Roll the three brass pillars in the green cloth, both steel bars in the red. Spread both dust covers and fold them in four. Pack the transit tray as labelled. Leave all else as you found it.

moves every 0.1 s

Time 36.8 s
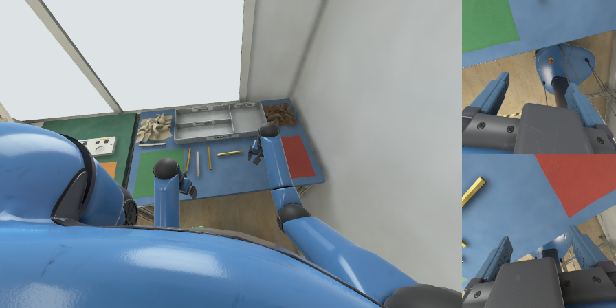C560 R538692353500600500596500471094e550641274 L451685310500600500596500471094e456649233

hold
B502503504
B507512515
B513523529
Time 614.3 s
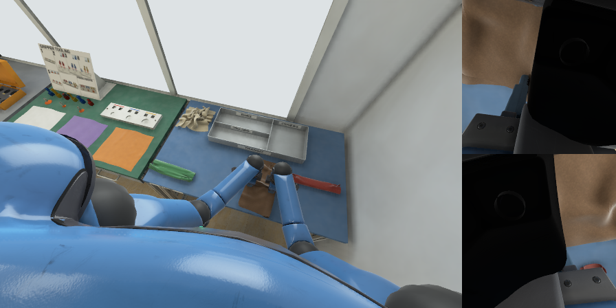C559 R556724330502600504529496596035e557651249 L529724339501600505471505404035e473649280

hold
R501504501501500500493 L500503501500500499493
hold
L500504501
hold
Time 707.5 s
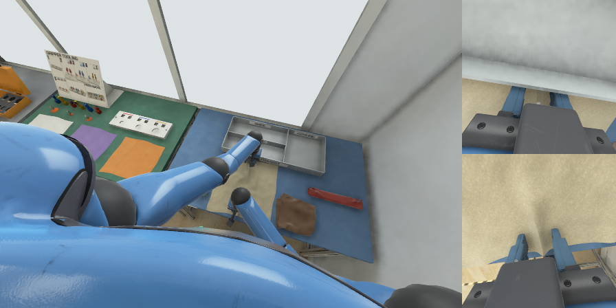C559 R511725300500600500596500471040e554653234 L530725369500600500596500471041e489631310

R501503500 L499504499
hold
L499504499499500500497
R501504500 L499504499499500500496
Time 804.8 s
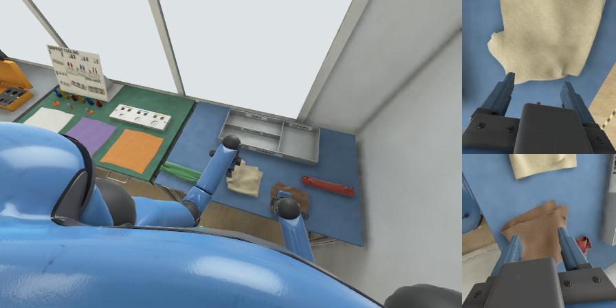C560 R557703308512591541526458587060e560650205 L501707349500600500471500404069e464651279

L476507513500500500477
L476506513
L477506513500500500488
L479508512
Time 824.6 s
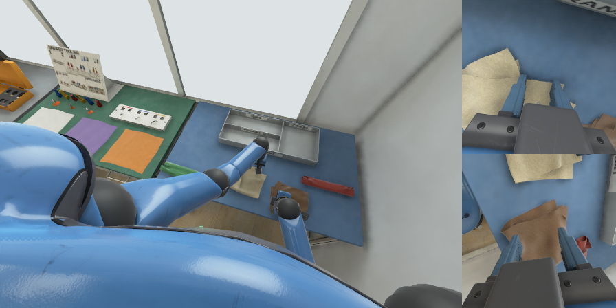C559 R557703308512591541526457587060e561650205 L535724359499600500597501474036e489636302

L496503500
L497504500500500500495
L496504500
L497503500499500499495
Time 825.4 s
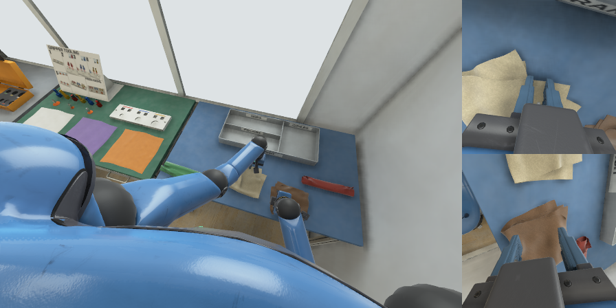C559 R557703308512591541526457587060e561650205 L533724360499600500597501474015e487636302

L495503501
L495503501500500500493
L494503501500500500493
L495503501500500499495
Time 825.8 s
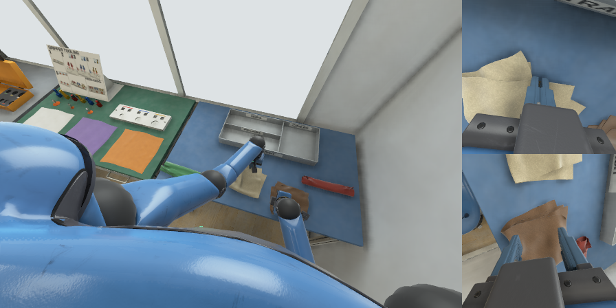C559 R557703308512591541526458587060e561650205 L531724361500600500597500474000e486637302

L496504500
hold
hold
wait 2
L498502499
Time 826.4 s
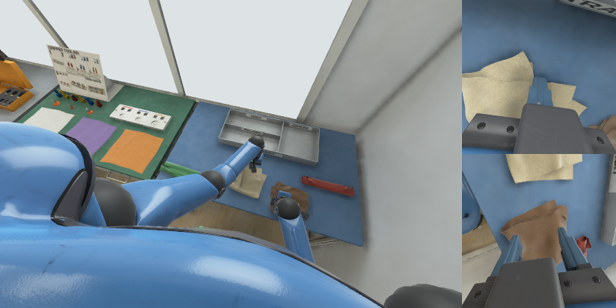C559 R557703308512591541526457587060e561650205 L531724361500600500597500474000e485638301

L498501499
L499499500
R500500501 L499497500
R500500502499500500500 L498493499500499500500
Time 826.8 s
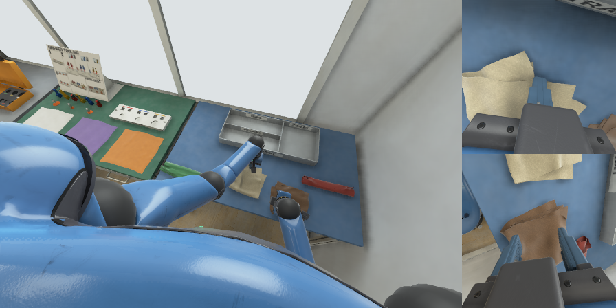C560 R557703308512591541526458587060e561650205 L530724360500600500597500474000e485638300

R500501504497500501500 L496490499500497500500
R501502507495500502500 L493488498500495500500
R501503511493500502494 L490485497500493500500
R501503514491500502500 L489484496500492500500
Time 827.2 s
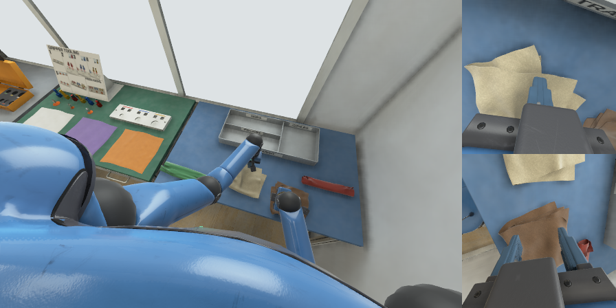C559 R557704312510593534527464589060e559652212 L527718360500600500598500481000e481641297

R501503514490500503500 L488484496500492500500
R500504514490500503500 L487483496500492501500
R500504514491500503500 L488483496500491501500
R498505515492500502500 L488486496500491500500
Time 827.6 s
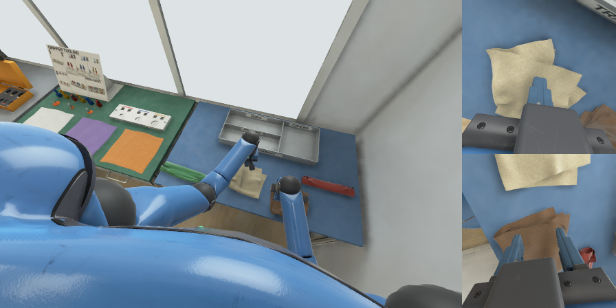C560 R558706318506598520528479594054e558653226 L522711358500600501600500494000e477645292

R495505517494501502500 L487488496499491500500
R493506517495501502500 L487489496499491500500
R492506517495501501500 L487491496500491500500
R492506518495501501500 L486491496500491500500
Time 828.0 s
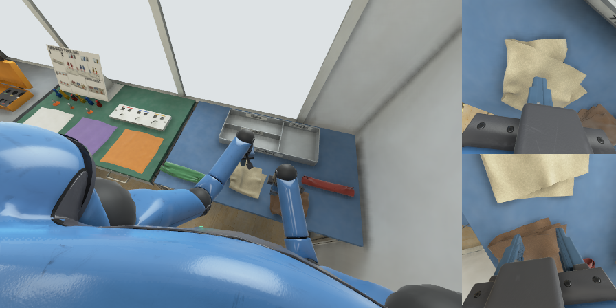C560 R555709325504599511530488595054e557653239 L517706356500600500600500508000e473647289

R492506518496501501500 L486491495500491500500
R492506518496501502500 L487491495500491500500
R492506517496501502500 L487491495500491501500
R492506517496501501500 L488491496500491501500
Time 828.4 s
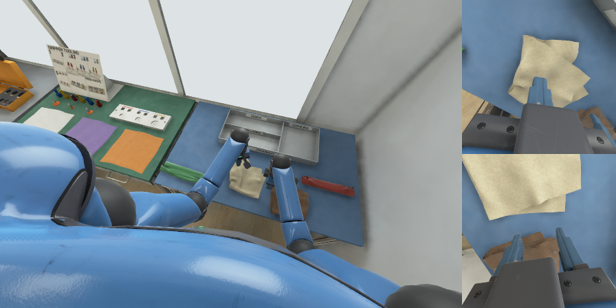C560 R551712333501600504532496595054e556651251 L511702354500600500598500522000e469649285

R492506515497501501500 L489492497500492500500
R494504512498500501500 L491495498500494500500
R497502507498500501500 L494496498
R499500503 L498498498499499500500
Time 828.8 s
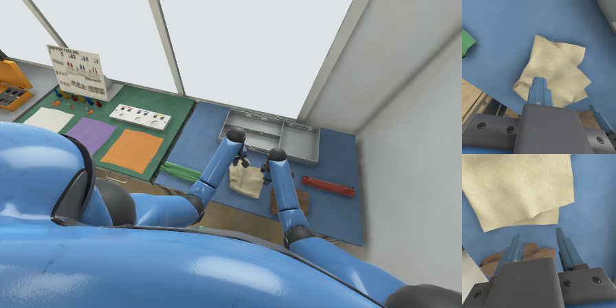C560 R549714338500600500532500595054e555648259 L507699353500600500595500531000e468649283

hold
R500500500
hold
R500500499
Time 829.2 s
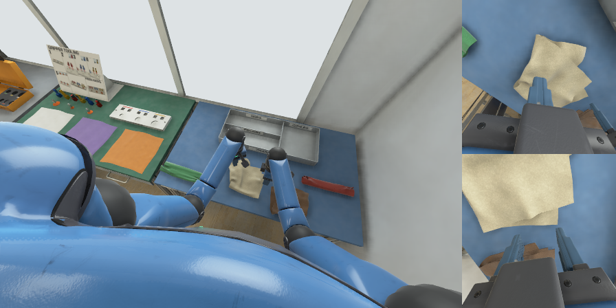C560 R549714339500600500532500595054e555648260 L507699353500600500595500531000e467649284

R502499497 L503501501500502500500
R506499495 L508504501501505501512
R512498491 L515507502501509501500
R517497486 L521509503500513501522
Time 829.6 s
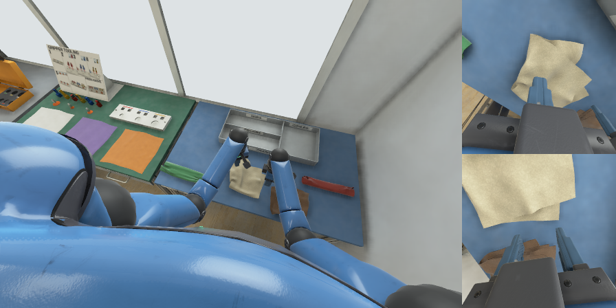C560 R552714337500600500532500595054e556649257 L510701353499600500597501524004e470649285

R519496484 L524511503500515501500
R520496484 L525512504500516501513
R521497483 L525512504500517502500
R520497483 L525511504500517502513
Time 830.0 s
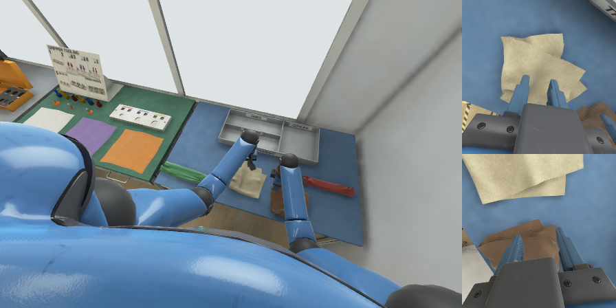C560 R560712329500600500532500595054e558651250 L521706355496600500600504499032e476646290

R519496484 L525511504500516501500
R518496485 L524512504500514500500
R515497488 L520512503501511500500
R510498492 L515512502501508501500
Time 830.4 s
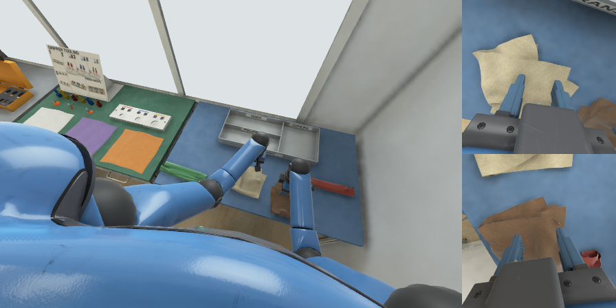C560 R568710323500600500532500595054e559652244 L531712357495600501597505478045e483641295

L511512502
R501500499 L509512502
L507512502500500499500
L506511501
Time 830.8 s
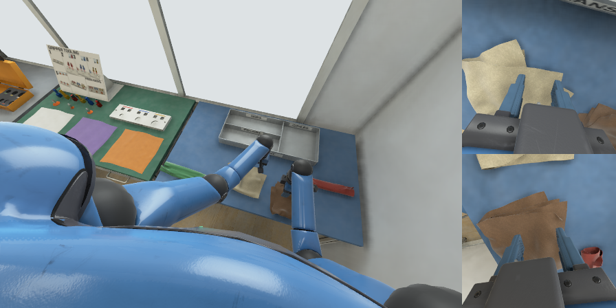C560 R569710322500600500532500595054e559652243 L535717357494600501597506475045e488638298

L505507501
L503504500
hold
hold
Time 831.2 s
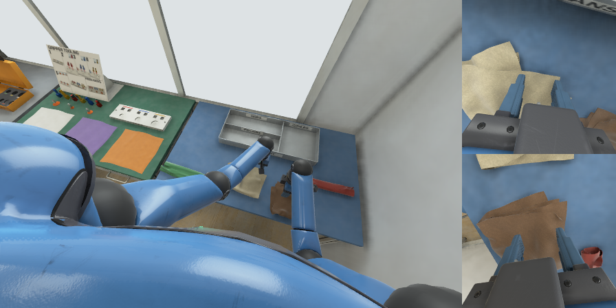C560 R569710322500600500532500595054e559652243 L537720358495600502597505475045e489636300

L500500500
hold
hold
L500500500
L501502500
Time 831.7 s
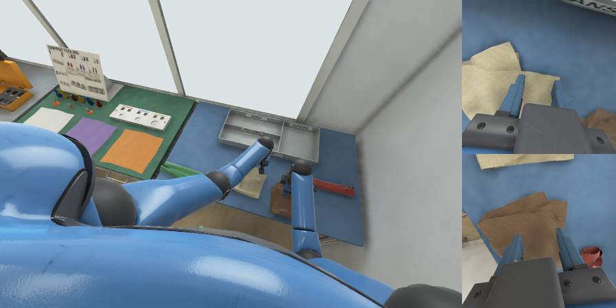C560 R569710322500600500532500595054e559652243 L537720358495600502597505475045e489636300

L501505501
L501507501
L501507501
L502507501
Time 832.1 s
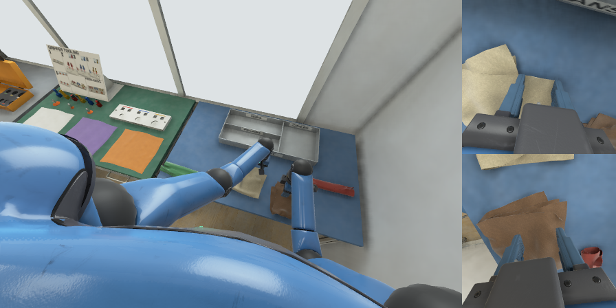C560 R569710322500600500532500595054e559652243 L538723358495600502597505475045e491635302

L502505501
L501503500
hold
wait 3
L500502500
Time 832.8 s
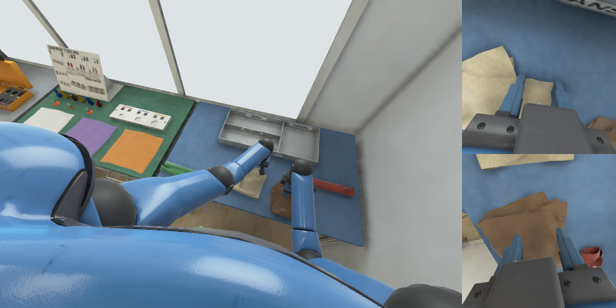C560 R569710322500600500532500595054e559652243 L538724358495600502597505475045e492633303

hold
L499502500
L499503500
hold
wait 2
